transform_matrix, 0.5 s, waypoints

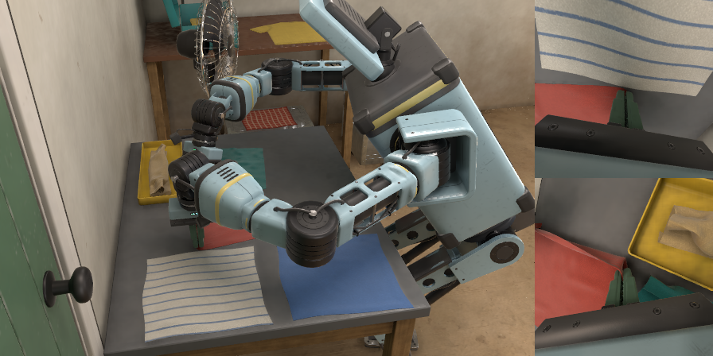R 637 59 790, 18 36 -92, 74 -66 -11, 2. L 600 279 784, 2 -8 -100, 98 18 0, 2. Base. Camera 382 1228 1554, 4 -85 -53, -100 -4 -2
right matrix: 0.649 0.740 0.180 0.637 0.657 -0.663 0.359 0.059 0.385 -0.114 -0.916 0.790; gripper: 0.002
left matrix: -0.176 0.984 0.018 0.600 0.981 0.176 -0.081 0.279 -0.083 0.003 -0.997 0.784; gripper: 0.002
base: 0.000 0.000 0.000

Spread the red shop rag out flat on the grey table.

right matrix: 0.651 0.736 0.187 0.642 0.655 -0.669 0.352 0.059 0.385 -0.107 -0.917 0.787; gripper: 0.003
left matrix: -0.176 0.984 0.009 0.602 0.983 0.176 -0.047 0.278 -0.047 0.001 -0.999 0.775; gripper: 0.003
